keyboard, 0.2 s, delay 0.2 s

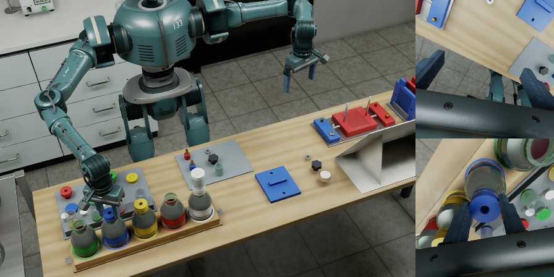R -347 1198 929, 0 100 -1, -97 0 25, 39. L 286 1050 1376, 0 100 -1, -81 -1 -59, 110. Base. Camera 2169, -2 69 72, 100 3 0

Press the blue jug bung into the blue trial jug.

R> r1 z11
